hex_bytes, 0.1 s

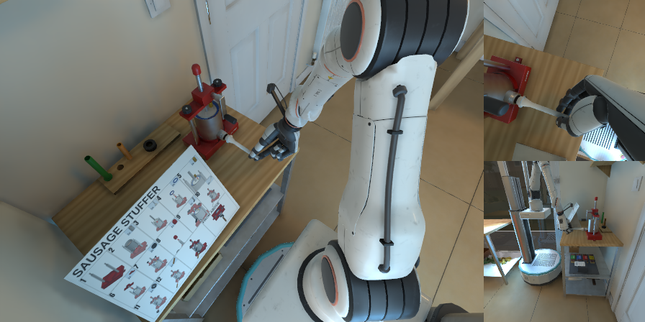R 8 781 498, -73 61 -31, 44 76 48, 7, tips 21 53 177, 34 81 178, 9 80 178, -14 61 80, -31 60 72. Base. Camera 1614, -4 86 52, 100 5 0

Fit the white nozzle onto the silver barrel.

8157FE807800800800FFF800800800800800800800800800800800800800800800800800800
